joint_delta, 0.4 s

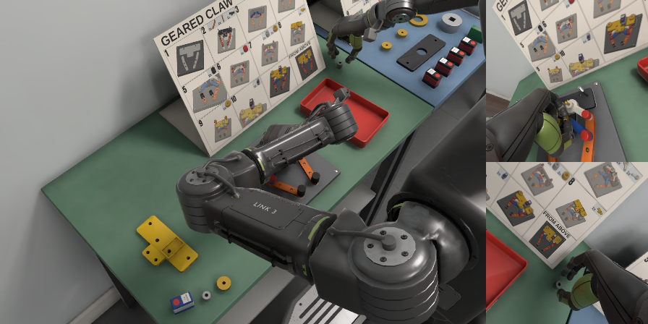R joints 87 69 -113 98 62 -32 37, 508 -361 39, -1 0 -100, 98 17 -1, 24, tips 15 27 124, 24 66 126, 6 67 125, -10 40 66, -21 39 59. L joints 67 11 -98 109 31 -105 117, 402 -8 28, 1 2 -100, -94 -34 -1, 2, tips 17 -34 106, 19 -58 108, 7 -45 63, -10 -43 56, -22 -41 51. Torso joints 381. Base. Camera 16 492 915, 40 -40 -82, -70 -71 0

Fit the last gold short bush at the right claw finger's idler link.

R483493501494479511518501t500500500i500501500r500500500l500501499 L500500500500500500500501t500502500i500499500m500500500r500501500l501500500 B500500500
